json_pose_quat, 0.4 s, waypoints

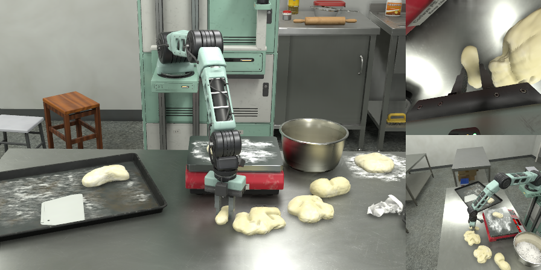R 834 62 814, 1 0 -100, 31 95 0, 27. Camera 2272 35 1661, -92 -2 -38, -3 100 0
{"arm": {"position": [0.834, 0.062, 0.814], "rotation": [0.003, 0.159, 0.987, -0.001], "gripper": 0.027}}

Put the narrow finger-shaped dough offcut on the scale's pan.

{"arm": {"position": [0.825, 0.072, 0.890], "rotation": [0.002, 0.163, 0.987, -0.001], "gripper": 0.026}}
